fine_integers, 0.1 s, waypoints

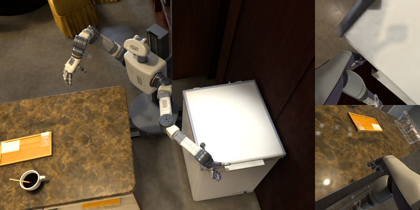R 518 -57 1032, 0 0 -100, 100 0 0, 96, tips 15 -12 123, 21 106 124, 4 106 125, -13 107 122, -28 104 102. L 258 882 691, -63 66 -40, -43 14 89, 96, tips 15 12 123, 21 -106 124, 4 -106 125, -13 -107 122, -28 -104 102. Base. Camera 904 1062 2352, -36 -40 -84, -69 72 -5
51785,-5708,103184,-22211,-22217,-6,9600,1494,-1202,12307,2111,10563,12425,395,10632,12533,-1255,10667,12163,-2814,10435,10223,25844,88183,69125,11311,-21265,-15126,9600,1501,1197,12309,2112,-10567,12423,401,-10621,12529,-1256,-10690,12154,-2816,-10437,10222,0,0,0

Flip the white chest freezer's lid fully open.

51779,-5732,103164,-22214,-22217,-5,9600,1492,-1200,12307,2112,10562,12425,393,10631,12533,-1256,10665,12164,-2814,10434,10224,22321,90015,67631,11111,-21095,-15948,9600,1500,1197,12309,2112,-10564,12424,401,-10617,12531,-1256,-10692,12153,-2816,-10435,10223,7,-4,-8
